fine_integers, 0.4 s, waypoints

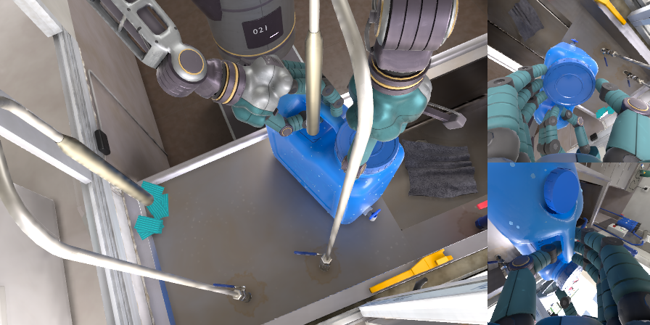R 701 -40 383, 17 73 -66, -20 68 71, 16, tips 0 -26 231, 37 9 233, 0 19 234, -37 19 233. L 838 9 415, 0 0 -100, 60 -80 0, 123, tips 0 78 231, 37 -61 235, 0 -73 235, -37 -67 235. Camera 1098 -250 1128, -42 -1 -91, 35 92 -17
70082,-3978,38257,-1629,26551,11553,1647,0,-2568,23138,3685,877,23275,0,1910,23378,-3685,1947,23321,83768,856,41495,-29811,-9904,5,12300,0,7807,23114,3685,-6099,23470,0,-7322,23472,-3685,-6695,23479

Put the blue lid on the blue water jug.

70080,-4129,38174,-1547,26623,11533,153,0,-692,22368,3685,578,23176,0,886,22992,-3685,949,23122,84113,673,41292,-31460,-883,-126,10851,0,5573,22984,3685,-4914,23361,0,-6091,23457,-3685,-5540,23366
